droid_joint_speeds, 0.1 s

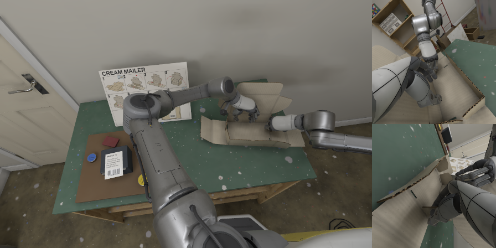R joints 38 56 -68 117 32 -35 -13, 588 -142 37, 52 -4 -86, 8 100 0, 0, tips 18 41 122, 20 54 124, 7 49 67, -11 46 60. L joints 74 43 -91 81 -52 41 111, 592 6 112, 2 -7 -100, 11 99 -6, 44, tips 14 -21 134, 25 -81 135, 6 -81 135, -11 -82 131. Torso joints 797. Base. Camera 133 251 823, 54 3 -84, -4 -100 -6

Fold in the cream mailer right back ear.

[0.03, 0.10, 0.07, 0.19, 0.01, -0.06, 0.06, 1.00, 0.000, 0.000, 0.000, 0.000, 0.000, 0.000, 0.000, 0.000, 0.000, 0.000, 0.000, 0.000, 0.00, 0.00, 0.00, 0.01, 0.00, -0.01, 0.01, 0.58, 0.000, 0.000, 0.000, 0.000, 0.000, 0.000, 0.000, 0.000, 0.000, 0.000, 0.000, 0.000, 0.001, 0.000, 0.000, 0.00]
